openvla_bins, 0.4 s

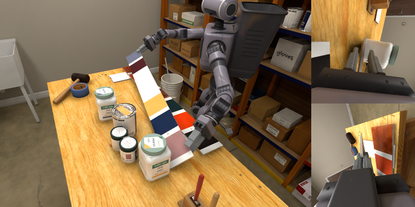R -119 -367 1389, -80 60 0, 44 58 68, 7. L 135 167 766, -64 74 -21, -45 -58 -67, 28. Camera 1588, 2 -82 -57

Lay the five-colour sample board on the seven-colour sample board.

128 128 128 128 128 128 1 120 133 129 128 128 128 77
